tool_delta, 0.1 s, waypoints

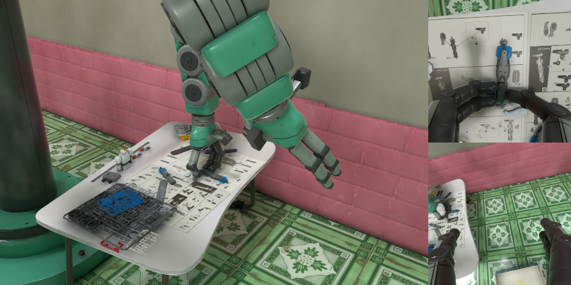R 119 302 559, 35 77 53, 74 11 -66, 126, tips 0 -75 146, 12 74 147, -12 74 147. L -18 562 935, 5 100 -3, -63 1 -78, 11, tips 0 17 130, 12 -11 131, -12 -11 131. Camera 835, 0 45 89, 100 0 0

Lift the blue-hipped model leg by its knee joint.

R500500500 L500500500500500500489t500496498i500503498m500503498
